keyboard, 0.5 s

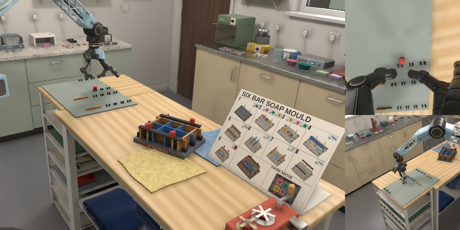R -416 598 1839, 0 100 -2, 89 1 45, 24, tips 0 -25 158, 30 124 157, 0 23 161, -30 124 157. Camera 681, 2 40 92, 100 -5 0

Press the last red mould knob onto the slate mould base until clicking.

> a3 f23 w3
